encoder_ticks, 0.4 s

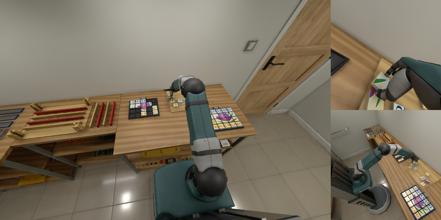R joints 1 59 72 13 10, 769 3 55, -3 10 -99, 99 -16 -4, 25, tips 15 19 124, 15 73 125, 6 45 63. Torso joints 650. Base. Head -8 51. Camera 15 162 796, 62 -9 -78, -14 -99 0
2065,2724,2871,2200,2160,25,15,19,124,15,73,125,6,45,63,650,0,0,2048,1956,2629

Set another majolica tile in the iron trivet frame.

1940,2709,2887,2245,2063,10,17,29,123,16,63,123,6,45,63,650,0,0,2048,1956,2628
